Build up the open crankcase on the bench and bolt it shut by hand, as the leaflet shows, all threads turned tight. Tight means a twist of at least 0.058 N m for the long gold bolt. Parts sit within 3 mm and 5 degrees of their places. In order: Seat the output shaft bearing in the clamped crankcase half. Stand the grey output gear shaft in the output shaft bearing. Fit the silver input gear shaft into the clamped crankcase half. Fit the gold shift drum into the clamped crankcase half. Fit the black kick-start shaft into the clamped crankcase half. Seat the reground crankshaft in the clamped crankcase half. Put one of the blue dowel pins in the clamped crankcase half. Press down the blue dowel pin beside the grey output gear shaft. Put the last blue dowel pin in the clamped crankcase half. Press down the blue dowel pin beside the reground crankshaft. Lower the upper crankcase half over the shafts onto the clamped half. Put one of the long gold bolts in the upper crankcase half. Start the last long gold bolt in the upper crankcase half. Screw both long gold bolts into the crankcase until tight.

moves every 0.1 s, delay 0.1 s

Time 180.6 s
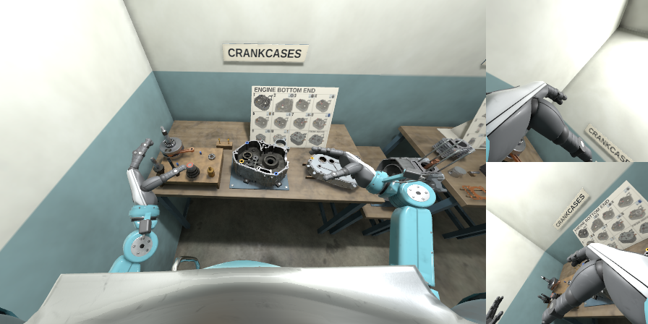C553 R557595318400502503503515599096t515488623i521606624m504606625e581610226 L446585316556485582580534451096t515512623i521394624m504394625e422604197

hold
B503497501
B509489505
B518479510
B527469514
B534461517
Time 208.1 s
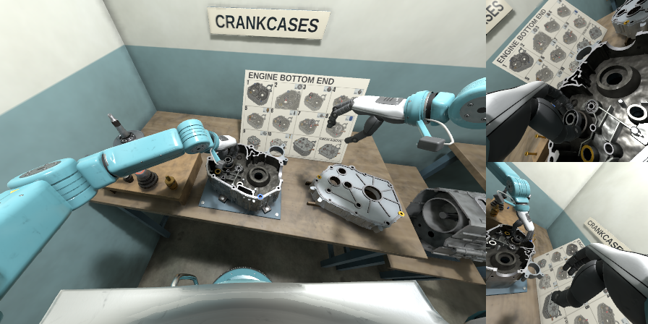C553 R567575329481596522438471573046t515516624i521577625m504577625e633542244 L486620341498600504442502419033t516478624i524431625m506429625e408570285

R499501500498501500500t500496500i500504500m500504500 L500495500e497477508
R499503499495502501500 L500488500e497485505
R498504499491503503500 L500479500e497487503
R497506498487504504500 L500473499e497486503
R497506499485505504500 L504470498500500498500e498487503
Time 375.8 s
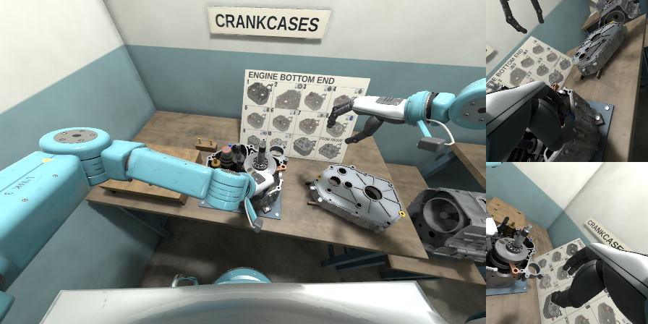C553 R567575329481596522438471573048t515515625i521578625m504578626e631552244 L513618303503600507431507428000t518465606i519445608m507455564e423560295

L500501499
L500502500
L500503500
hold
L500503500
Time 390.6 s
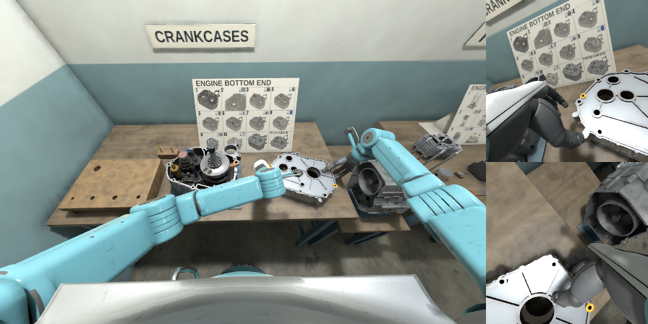C553 R591647343426567492567574507046t515516625i521577625m504578626e602580274 L524637331531594515545499411040t515490624i515415625m507457574e451592276

L506519504e507492506
R498500500 L506518503e508492506
L505515503e507493505
L504513502e507497501
L503511501e506499498
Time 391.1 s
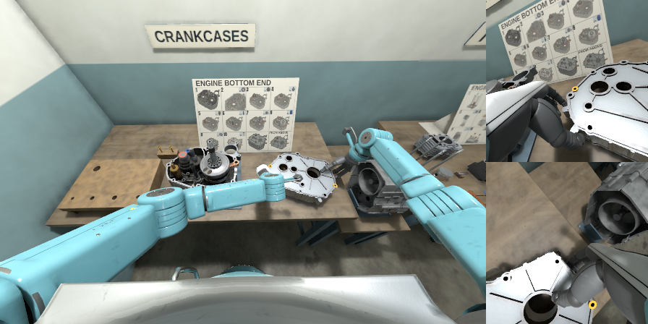C553 R590647343426567492566574507046t515516624i521578625m504578626e601580273 L527646333531594515545500411041t515491624i515415625m507457575e455588279

L502507501
Rt501500500
L500501500
Ri501498500
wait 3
Ri500499500m500495500 Lt500495500i500505500
hold
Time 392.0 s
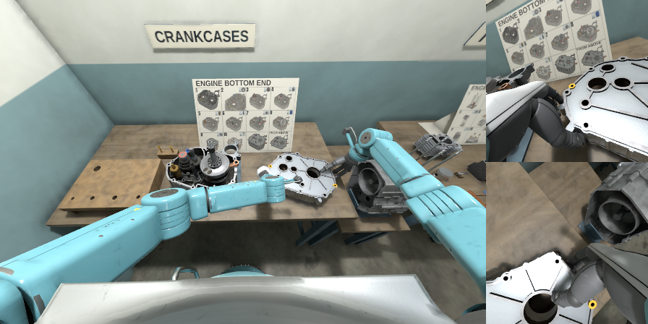C553 R590647343426567492566575507047t515516624i522578625m504578626e601580273 L528649333531594515545499411041t515491624i515415625m507457575e457588278

Rm500495500
Rm500495500 Lt500501500i500499500
Rm500495500 Lt501480497i502521497m500500498
Rm500494500 Lt503458488i505542487m500500497
Rt500512498i500492499m500497498 Lt506444476i508556475m500500497
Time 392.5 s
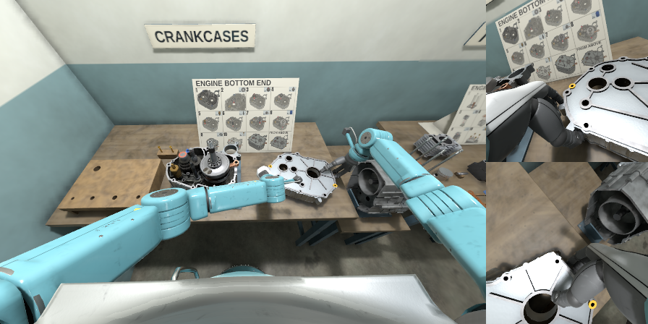C553 R590647343426567492566575507043t515516624i521578625m504570626e601580273 L528649333531594515545499411035t515487624i515418625m507457574e457588278

Rt503534490i499478495m500491496 Lm500500497
Rt506551477i499466488m500484492 Lt506444474i508556473m500500497
Rt507553473i499464486m501481491 Li508558472m500500497
Rt506554472i500465487m501478491 Lt506447475i509559472m500500497
hold
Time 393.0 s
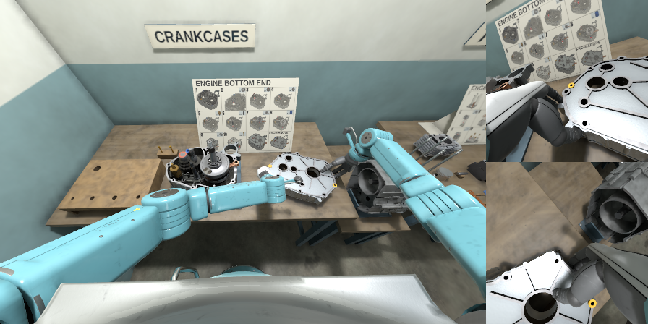C553 R590647343424565492564576506033t517522624i522572624m505568625e601580274 L528649333531594515545499411030t515481624i515416624m507457569e457588278

R501498500t505553471i498470489 L499496501t506450476m500500497
R501493500i503470489 L499492501
R501488500 L499486501t507451477i509562472m500500497
R502484500 L499479501
R501480500t506547473i504469488m500483491 L499475500
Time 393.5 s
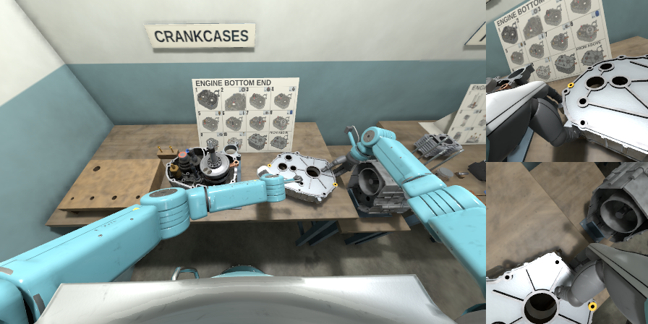C553 R589644342423563491563577507024t515527623i516568623m505564625e602580273 L528648333531594514544498410029t514480623i515415624m507456565e456588278

R500475499 L497467500m500499498e493491510
R499476499501500496500 L497468500e492487513
R500481499 L497475500e495487513
R501490499 L498485499e497492508
R501495500 L498491500e499496504
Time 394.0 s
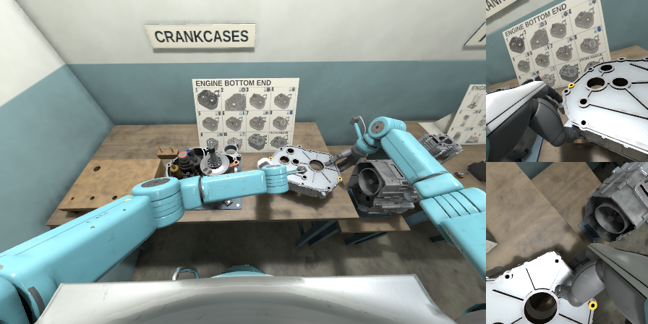C553 R589634343423563493563577507024t516527622i517569623m504565625e606578271 L527636333531594514544498410030t514480623i515415624m507456563e453584283

R501497500 Le500498502
L499495500
Rt505546474m500481490
hold
hold
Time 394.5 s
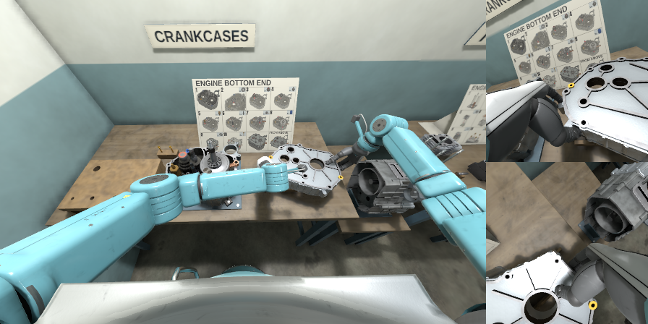C553 R588632343423563493563578507024t515527622i517569623m504565625e606577271 L527634333531594514544498410030t514480623i515415624m507456563e453583284

hold
R501492499 L498488500
R501483499 L498479500502500501500
R500470499e510488499 L497466500e496487510
R500461498t504546474m502482490 L497457499502499501500e495477517
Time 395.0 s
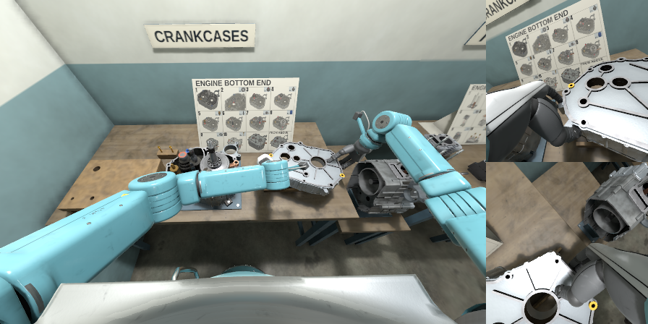C553 R588628343423563493562578507025t515527622i517569623m503564625e607577271 L527630333531594514544498410030t515480623i515415624m507456563e452582285

R498453499501498495500 L495449499503499500500e494468521
R495450499 L493446499e492464521
R491447499502499495500e508481505 L488445499e489460521
R485449498e510475506 L483446499e485464518
R478453498e509471509 L475449499502499501500e479472512
